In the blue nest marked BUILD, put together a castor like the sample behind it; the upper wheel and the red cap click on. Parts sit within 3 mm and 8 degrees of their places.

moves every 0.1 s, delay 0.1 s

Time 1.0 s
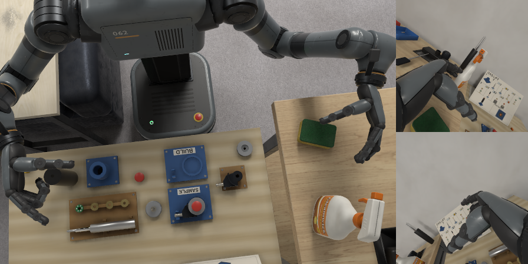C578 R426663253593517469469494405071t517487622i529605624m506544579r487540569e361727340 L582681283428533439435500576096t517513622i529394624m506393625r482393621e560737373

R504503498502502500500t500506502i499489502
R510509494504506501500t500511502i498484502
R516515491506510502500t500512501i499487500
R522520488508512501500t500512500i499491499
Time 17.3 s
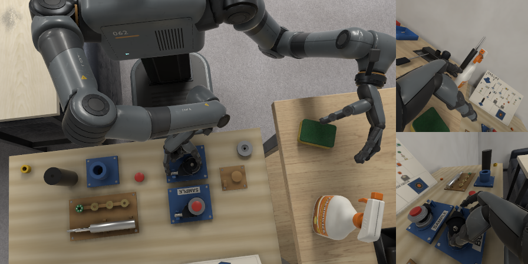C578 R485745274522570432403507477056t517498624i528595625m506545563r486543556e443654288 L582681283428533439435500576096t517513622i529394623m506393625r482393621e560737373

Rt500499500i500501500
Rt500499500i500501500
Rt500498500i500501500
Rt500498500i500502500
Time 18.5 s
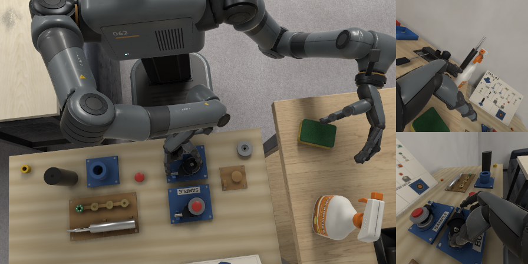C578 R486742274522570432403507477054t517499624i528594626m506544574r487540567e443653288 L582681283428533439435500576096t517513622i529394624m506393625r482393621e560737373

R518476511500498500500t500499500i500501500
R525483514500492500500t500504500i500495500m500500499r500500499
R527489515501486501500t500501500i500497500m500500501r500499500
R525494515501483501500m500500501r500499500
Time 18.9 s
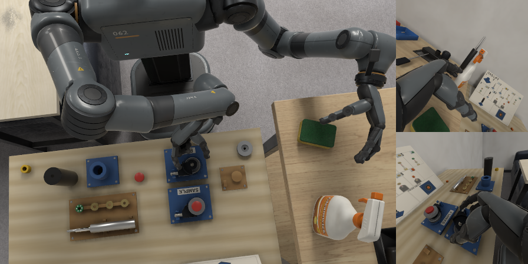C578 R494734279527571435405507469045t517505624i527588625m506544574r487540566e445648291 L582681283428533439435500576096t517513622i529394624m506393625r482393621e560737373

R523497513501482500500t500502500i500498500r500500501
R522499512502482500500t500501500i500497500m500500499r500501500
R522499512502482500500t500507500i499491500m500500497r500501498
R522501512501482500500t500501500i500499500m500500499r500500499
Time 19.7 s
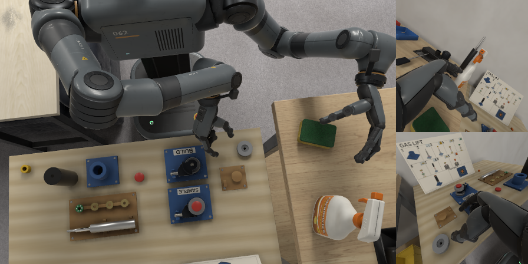C578 R516734290555574460434509426038t517509624i527583625m506544575r487540566e449644295 L582681283428533439435500576096t517513622i529394624m506393625r482393621e560737373

R526518509500495500500e517523503
R519520505e511528498
R511517500e507523498
R504511499
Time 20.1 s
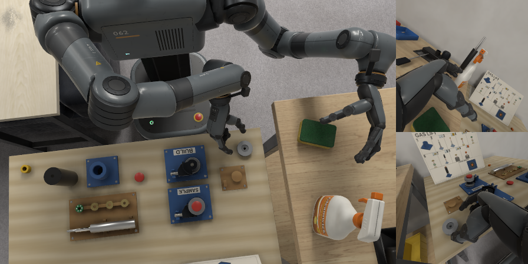C578 R526741293557574464439509421040t517508624i527585625m506544575r487540566e455652296 L582682283428533439435500576096t517513622i529394623m506393625r482393621e560737373

R501504500
R500501500
hold
hold
hold
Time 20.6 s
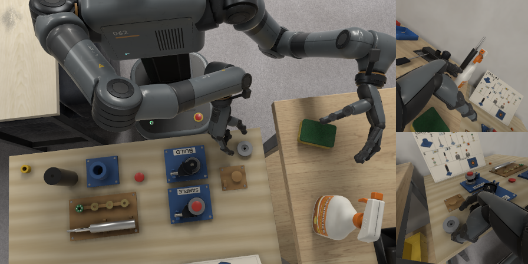C578 R526743293557574464439509421040t517508624i527585625m506544575r487540566e456655296 L582681283428533439435500576096t517513622i529394623m506393625r482393621e560737373

R504502497e499509497
R509506494500499500500e497518494
R512510492e498525494
R512512492500499501500e499523496
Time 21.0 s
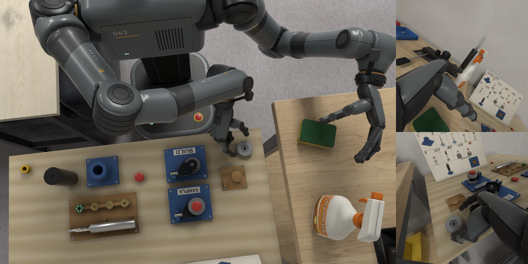C578 R529745291557574465440509421040t517508624i527585625m506544575r487540566e456659295 L582682283428533439435500576096t517513622i529394624m506393625r482393621e560737373

R509511494e499521497
R505510496e499517498
R502508498e499514498
R501506500e498511498
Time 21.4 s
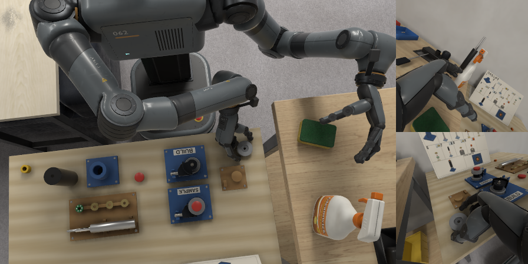C578 R532750289557574465440508420040t517508624i527585625m506544575r487540567e455668293 L582682283428533439435500576096t517513622i529394624m506393625r482393621e560737373

R500504501
Rt499499499
Rt499502500i500496500
Rt499508499i499490499m500500497r500500498
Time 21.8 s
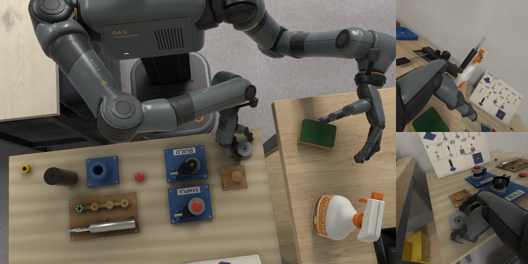C578 R532751289557574465441508420040t518508624i527585625m506544575r487540566e455670293 L581681283428533439435500576096t517513622i529394624m506393625r482393621e560737373

R500502500t499512500i499486499r500500497
R499500500501501500500t499512499i499488499m500500497
R499497499t499512499i500491499m500500497r500500497e495505496
R499497499500501500500m500500497r500500497
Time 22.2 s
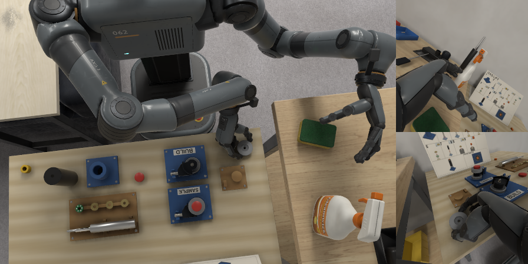C578 R532750289557574465440509421029t518514624i526575625m506544572r487540564e454670293 L582681283428533439435500576096t517513622i529394623m506393625r482393621e560737373

Ri499491499m500500497
Rt502509499m500500497r500500497
Rm500500497
Rm500500497r500501497
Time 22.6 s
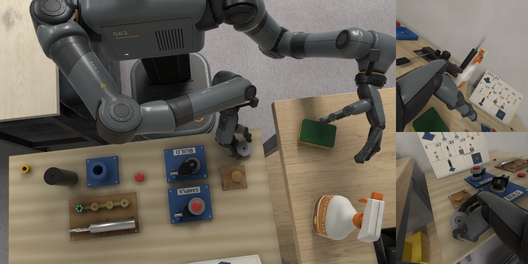C578 R532750289557574465440509421028t517515623i526575625m506544568r487541560e453672292 L582681283428533439435500576096t517513622i529394624m506393625r482393621e561737373

hold
R500500500m500501497r500501498
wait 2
R499495500500501500500
R496489499e493499495
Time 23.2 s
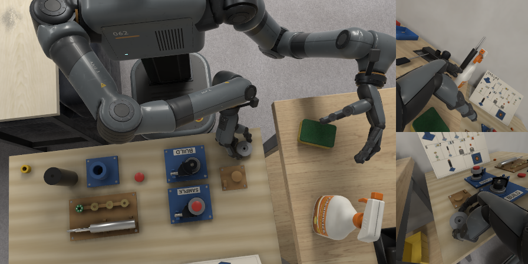C578 R532750289557574465439509421029t517515623i526576625m506545563r487542557e454672292 L582681283428533439435500576096t517513622i529394623m506393625r482393621e561737373

R488485497500503500500t503508499r500501499e488497491
R480484494500504500500
R472483491500505500500
R465482489500507500500
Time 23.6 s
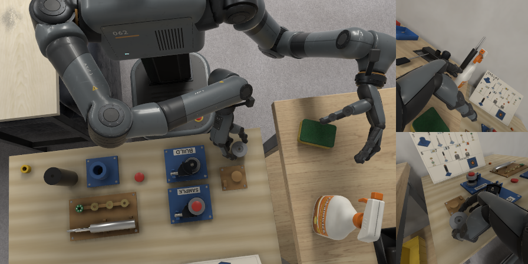C578 R526743287555574462436509424029t518515623i526575625m506545563r486543556e449670289 L582681283428533439435500576096t517513622i529394624m506393625r482393621e560737373

R460483488500508500500
R457484487500508500500
R457486487500508500500
R458488487500508500500
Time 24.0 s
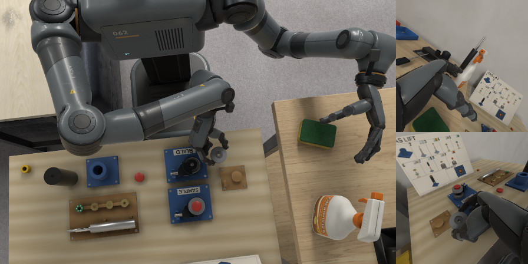C578 R509736282551574456428509431029t519515623i526575625m506545563r486543556e437663284 L582681283428533439435500576096t517513622i529394624m506393625r482393621e560737373

R463492488500506501500
R469496490
R477501493
R485505495500501500500
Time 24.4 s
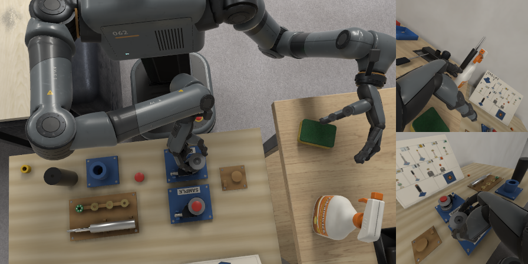C578 R493733277548574453424509436029t519515623i526575625m506545563r486543556e424658281 L582681283428533439435500576096t517513622i529394624m506393625r482393621e560737373

R493505497
R498503499
hold
hold
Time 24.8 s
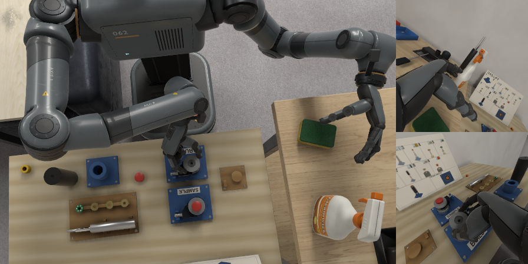C578 R491735276548574453423509437029t519515623i526575625m506545563r486543556e420658281 L582681283428533439435500576096t517513622i529394623m506393625r482393621e560737373

hold
R500504500
R500507500
R500507500
R500505500
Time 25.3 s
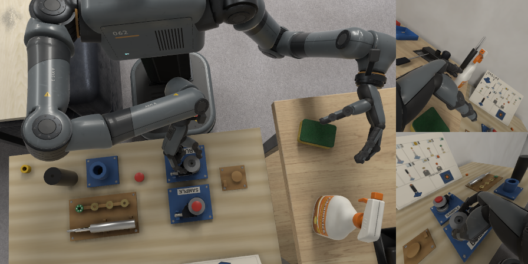C578 R491737276548574453423509437029t519515623i526575625m506545563r486543556e421659281 L582681283428533439435500576096t517513622i529394624m506393625r482393621e560737373

R500504500
R500504500
R500504500
R500503500
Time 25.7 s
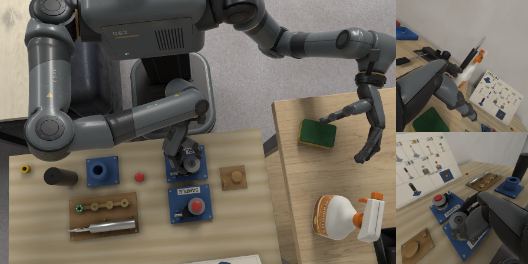C578 R491739276548574453423509437029t519515623i526575625m506545563r486543556e421661281 L582681283428533439435500576096t517513622i529394624m506393625r482393621e560737373

hold
hold
R500500500500499500500t501505500i500495499
R500499500t501500500i500499500
R500499500500499500500t500499500i500501500
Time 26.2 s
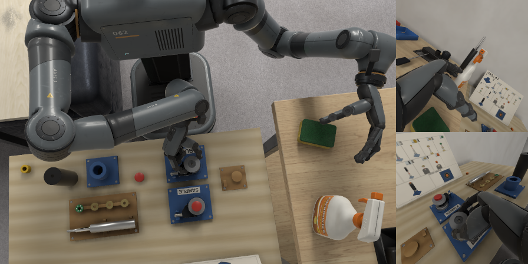C578 R491739276548574453424509436030t519514624i526575625m506545563r486543556e422661281 L582681283428533439435500576096t517513622i529394623m506393625r482393621e560737373

Rt500499500i500502500
Rt500498500i500502500
Rt500497500i500503500
Rt499494500i501507500m500499504r500499504
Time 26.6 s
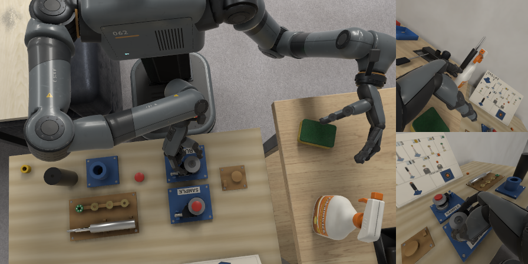C578 R491739276548574453424509436033t519512624i526578625m506545563r486543556e421661281 L582681283428533439435500576096t517513622i529394624m506393625r482393621e560737373

Rt499496500m500498507r500499505
Rm500499508r500500506
Rt499499500m500500506r500499505
R500499500t499504500i500497500m500501505r500498506
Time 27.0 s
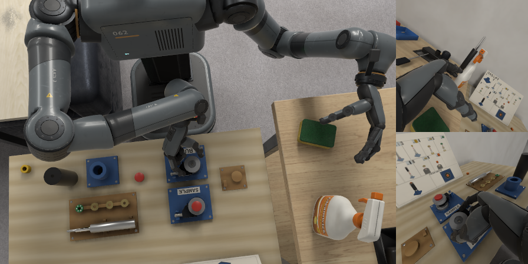C578 R491739276548574453424509436040t518508624i527584625m506543571r487542562e421661281 L582681283428533439435500576096t517513622i529394623m506393625r482393621e560737373

R500492500t499505500i499495500
R497484500m500500502
R487483501t500503500i500495500
R474486501500502500500t500502500i500495500
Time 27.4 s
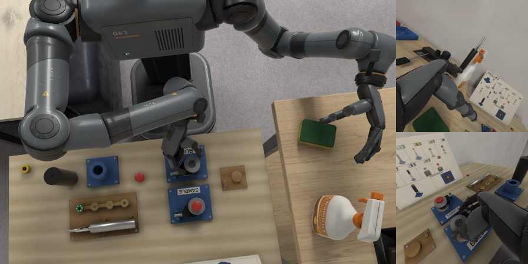C578 R490735276548574453424509435033t517512624i527580625m506544575r487540567e420658281 L582681283428533439435500576096t517513622i529394624m506393625r482393621e560737373

R463495501500506500500t500502500e472497500
R457502501501511499500t500503500
R456508501501515499500t500499500e480498501
R455510501501516500500t500503500i500495500m500500499r500500499e487493503
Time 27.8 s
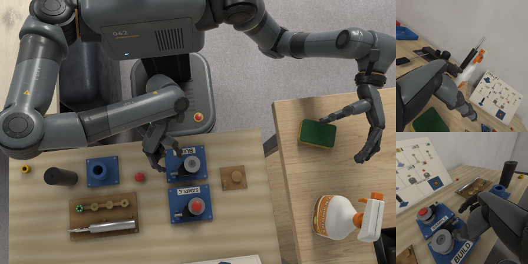C578 R474733276544574449417510445029t517515624i526575625m506544575r487540567e409656281 L582681283428533439435500576096t517513622i529394623m506393625r482393621e560737373

R456511501501516500500t500502500i500499500m500501500r500501500
R457512500501515499500t500503500i500498500m500500499e482498503
R462513499501511500500i500503500m500500501e488493504
R469512497500507500500i500502500e486494503
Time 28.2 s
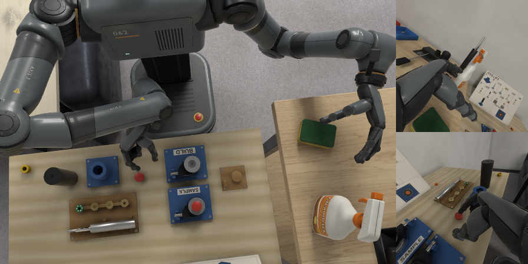C578 R455738276532574441407512464026t517517624i526573625m506544574r487541567e401655282 L582681283428533439435500576096t517513622i529394623m506393625r482393621e560737373

R479511495
R487510493
R494507495
R499503498
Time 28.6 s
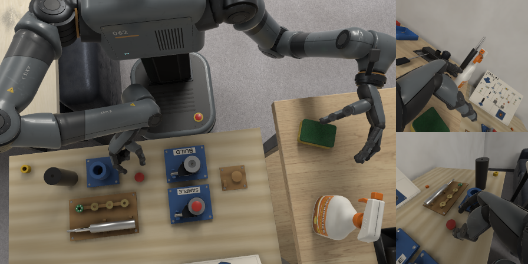C578 R446743274530574440406512468026t517517624i526575625m506544575r487541567e396654283 L582681283428533439435500576096t517513622i529394624m506393625r482393621e560737373

R501501499
hold
hold
hold
R502503495500500501500
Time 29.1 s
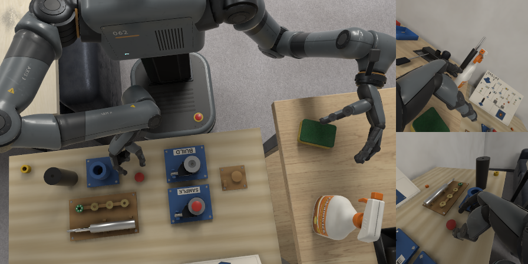C578 R446743274530574440406512468026t517517624i526575625m506544575r487541567e396654283 L582681283428533439435500576096t517513622i529394624m506393625r482393621e560737373

R505506490
R507510488500499501500
R507512487500498501500
R505512490500499501500
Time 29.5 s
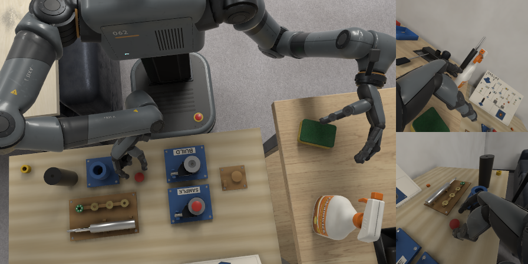C578 R448746270529575440406510468026t517517624i526575625m506544575r487541567e398656283 L582681283428533439435500576096t517513622i529394624m506393625r482393621e560737373

R503510494
R502508498
R501506500
R500504501
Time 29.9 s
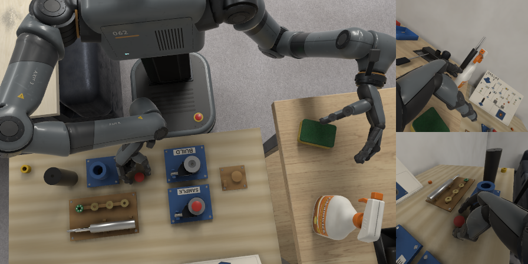C578 R450750267529575440406509467026t517517624i526575625m506544575r487541567e400659282 L582681283428533439435500576096t517513622i529394623m506393625r482393621e560737373

hold
Rt498500500
hold
Rt498503500i500497500
R500500500501501499500t499505500i500495500
R500497500502502499500
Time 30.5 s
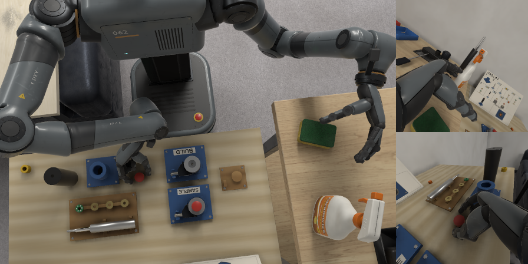C578 R450750267529574440406510467026t518517624i526575625m506544575r487541567e400659281 L582681284428533439435500576096t517513622i529394624m506393625r482393621e560737373

Rt499505500i499495500
Rt500504500i500495500
Rt500504500i500495500
Rt500504500i500495500
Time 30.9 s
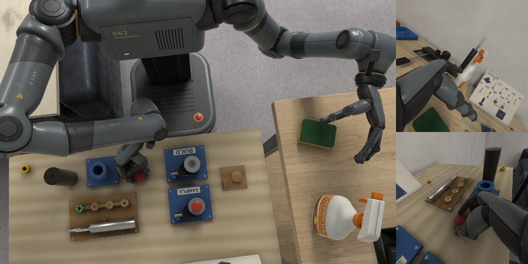C578 R450750267529575441406511468017t517523624i525569625m506544575r487541567e399659282 L582681283428533439435500576096t517513622i529394623m506393625r482393621e560737373

Rt500501500i500498500
Rt500505499i499495499m500500498r500500499
Rt501508498i500492497m500500497r500500497
Rm500500497
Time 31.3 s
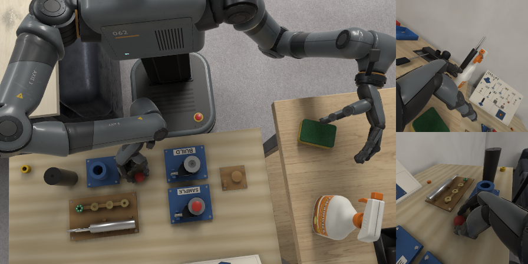C578 R450750267529575441406511468015t517524624i525567625m506544575r487541567e399659282 L582681283428533439435500576096t517513622i529394624m506393625r482393621e560737373

Rt501509498i499491498m500500497r500500497
Rm500500497r500500497
Rm500500497r500500497
Rm500500497r500500497
